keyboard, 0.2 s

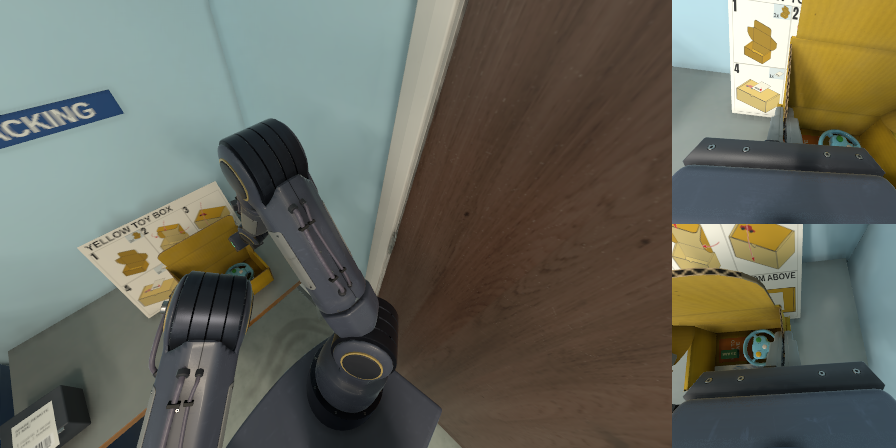R -297 633 487, -45 78 44, 71 1 71, 2. L -446 676 322, -69 37 63, 67 -1 74, 2. Base. Camera 827, 0 75 66, 100 0 0

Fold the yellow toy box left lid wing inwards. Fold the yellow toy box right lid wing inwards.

R> d4 f7 s7 i3 e3 j4 x2 L> d5 f7 s2 i4 q3 j3 x2
